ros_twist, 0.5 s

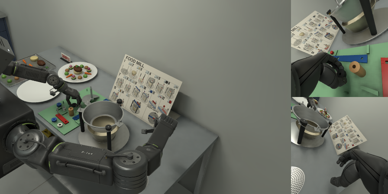R 534 -339 211, 0 0 -100, 76 65 0, 40, tips 13 14 105, 20 66 105, 5 66 105, -8 34 55, -18 33 50. L 538 275 49, 1 -1 -100, -72 69 -1, 21, tips 13 -22 104, 20 -54 105, 5 -56 105, -8 -34 51, -18 -34 46. Base. Camera -152 -809 1063, 62 50 -60, 66 -75 5

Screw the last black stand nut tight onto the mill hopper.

right_twist: {linear: {x: 0.000, y: 0.000, z: 0.000}, angular: {x: 0.00, y: 0.00, z: 0.00}}
right_gripper: {position: 0.039}
right_thumb: {thumb_x: 0.000, thumb_y: 0.000, thumb_z: 0.000}
right_index: {index_x: 0.000, index_y: 0.000, index_z: 0.000}
right_middle: {middle_x: 0.000, middle_y: 0.000, middle_z: 0.000}
right_ring: {ring_x: 0.000, ring_y: 0.000, ring_z: 0.000}
right_little: {little_x: 0.000, little_y: 0.000, little_z: 0.000}
left_twist: {linear: {x: -0.067, y: -0.147, z: 0.208}, angular: {x: -0.02, y: 0.00, z: 0.34}}
left_gripper: {position: 0.005}
left_thumb: {thumb_x: 0.000, thumb_y: -0.007, thumb_z: -0.002}
left_index: {index_x: -0.001, index_y: 0.002, index_z: -0.001}
left_middle: {middle_x: 0.001, middle_y: 0.003, middle_z: -0.001}
left_ring: {ring_x: 0.000, ring_y: -0.002, ring_z: -0.007}
left_little: {little_x: -0.002, little_y: 0.000, little_z: -0.006}
cmd_vel: {linear: {x: 0.000, y: 0.000}, angular: {z: 0.000}}
